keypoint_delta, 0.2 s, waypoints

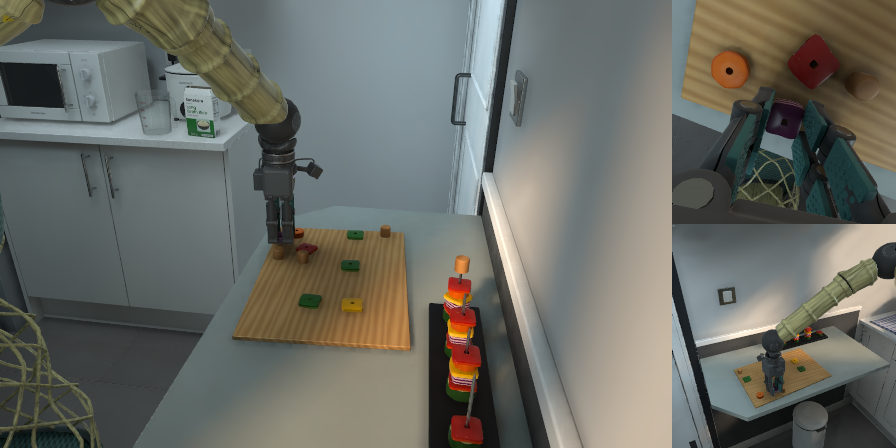R -108 477 972, 0 100 0, -1 0 -100, 28. Camera 525, 0 43 90, 100 -1 0

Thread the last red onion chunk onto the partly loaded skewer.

R530447447499500495499500504
